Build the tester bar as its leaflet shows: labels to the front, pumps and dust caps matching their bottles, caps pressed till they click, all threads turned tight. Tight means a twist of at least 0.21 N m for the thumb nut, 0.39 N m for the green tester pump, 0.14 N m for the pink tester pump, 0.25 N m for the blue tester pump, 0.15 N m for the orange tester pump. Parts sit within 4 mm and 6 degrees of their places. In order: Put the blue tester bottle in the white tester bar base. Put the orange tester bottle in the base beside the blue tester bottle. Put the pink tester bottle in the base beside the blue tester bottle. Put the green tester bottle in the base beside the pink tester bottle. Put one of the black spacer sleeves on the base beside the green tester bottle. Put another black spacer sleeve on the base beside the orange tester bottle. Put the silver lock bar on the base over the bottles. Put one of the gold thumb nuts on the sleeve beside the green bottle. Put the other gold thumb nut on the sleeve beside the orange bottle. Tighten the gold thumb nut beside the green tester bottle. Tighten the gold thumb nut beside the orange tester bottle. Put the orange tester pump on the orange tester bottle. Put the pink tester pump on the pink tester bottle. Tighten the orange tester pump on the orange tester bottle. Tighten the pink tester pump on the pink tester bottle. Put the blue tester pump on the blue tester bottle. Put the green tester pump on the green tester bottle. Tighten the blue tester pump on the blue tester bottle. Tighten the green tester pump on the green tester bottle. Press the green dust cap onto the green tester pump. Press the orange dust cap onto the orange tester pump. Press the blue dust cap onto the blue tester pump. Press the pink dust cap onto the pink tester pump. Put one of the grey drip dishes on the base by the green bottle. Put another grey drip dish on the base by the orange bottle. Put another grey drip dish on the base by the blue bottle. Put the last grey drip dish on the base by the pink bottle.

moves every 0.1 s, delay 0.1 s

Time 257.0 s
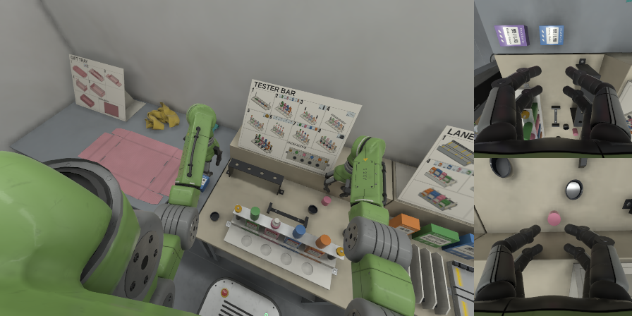C553 R602683346500600499409500541037t518474647i518526646m482527646r482474646e570612272 L474664363499600499545501589037t519527646i518474646m482474646r482526647e462619286

hold
hold
hold
hold
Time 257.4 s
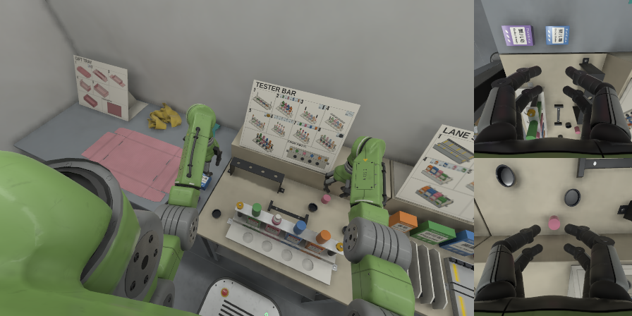C552 R603681349500600501409500541037t518474647i518526646m482527646r482474646e574612279 L475663366500600500545500589037t519527646i518474646m482474646r482526647e465619293

hold
hold
hold
R498510497t500503499i500499500m500499500r500501500 L499498497
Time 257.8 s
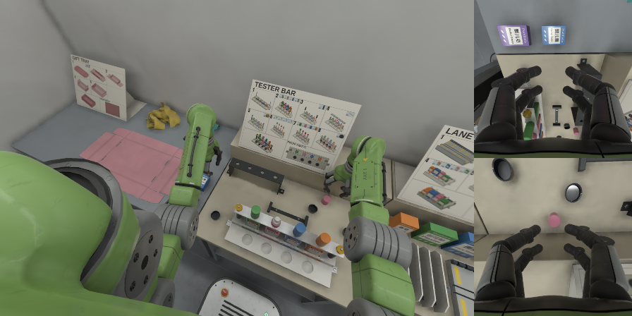C552 R602682348500600500409500541037t518474647i518526646m482527646r482474646e572612276 L475664365500600499545501589037t519527646i518474646m482474646r482526647e463619290

R498524500t500505499i500496500m500496500r500504500
R498532501t500504500
R499530501t501500500i500499500m500499500r500501500
R499520499t500507498i500489497m500489497r500511497
